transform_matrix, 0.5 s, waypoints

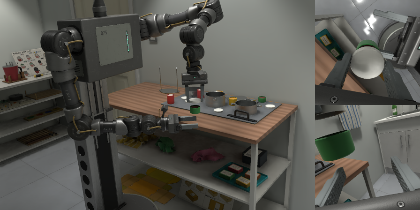R 479 111 918, 79 61 0, 61 -79 -1, 76. L 464 141 1018, 0 0 -100, -79 -62 0, 53. Base. Camera 1183 -969 1438, -61 72 -32, 77 63 -7
right matrix: 0.010 0.610 0.792 0.479 -0.010 -0.792 0.610 0.111 1.000 -0.014 -0.002 0.918; gripper: 0.076
left matrix: 0.619 -0.785 0.000 0.464 -0.785 -0.619 -0.002 0.141 0.001 0.001 -1.000 1.018; gripper: 0.053
base: 0.000 0.000 0.000

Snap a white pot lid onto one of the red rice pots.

right matrix: -0.003 0.604 0.797 0.476 -0.005 -0.797 0.604 0.136 1.000 -0.003 0.005 0.932
left matrix: 0.607 -0.795 0.000 0.468 -0.795 -0.607 -0.004 0.131 0.003 0.003 -1.000 0.979; gripper: 0.041
